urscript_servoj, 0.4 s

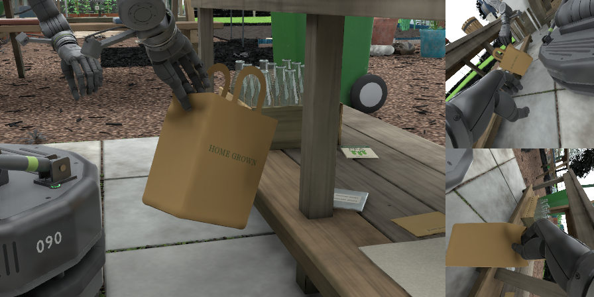R joints -25 82 -35 130 116 51 -105, 268 -337 378, 34 -36 -87, 73 69 0, 0, tips 23 44 123, 16 56 127, 5 42 123, -12 47 122, -28 49 109. L joints 107 31 -147 84 15 40 29, 428 117 330, -12 -32 -94, 32 89 -34, 44, tips 15 -17 124, 21 -76 125, 4 -76 125, -12 -77 122, -28 -78 109. Torso joints 9. Camera -448 -853 550, 81 51 -28, 53 -85 -1
servoj([-0.4327, 1.4286, -0.6158, 2.2732, 2.0242, 0.8856, -1.8268]) # right
rq_move(255) # right
set_thumb([0.023, 0.044, 0.123]) # right
set_index([0.016, 0.056, 0.127]) # right
set_middle([0.005, 0.042, 0.123]) # right
set_ring([-0.012, 0.047, 0.122]) # right
set_little([-0.028, 0.049, 0.109]) # right
servoj([1.8733, 0.5382, -2.5587, 1.4654, 0.2653, 0.6963, 0.4991]) # left
rq_move(138) # left
set_thumb([0.015, -0.017, 0.124]) # left
set_index([0.021, -0.076, 0.125]) # left
set_middle([0.004, -0.076, 0.125]) # left
set_ring([-0.012, -0.077, 0.122]) # left
set_little([-0.028, -0.078, 0.109]) # left
set_torso([0.009])

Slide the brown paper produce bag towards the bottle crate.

servoj([-0.2846, 1.1131, -0.6979, 2.2883, 1.9666, 1.0372, -2.2949]) # right
set_thumb([0.018, 0.063, 0.115]) # right
set_index([0.019, 0.036, 0.120]) # right
set_middle([0.005, 0.041, 0.122]) # right
set_ring([-0.012, 0.048, 0.122]) # right
set_little([-0.028, 0.050, 0.109]) # right
servoj([1.8713, 0.5372, -2.5585, 1.4624, 0.2655, 0.6978, 0.4994]) # left
rq_move(137) # left
set_index([0.021, -0.076, 0.126]) # left
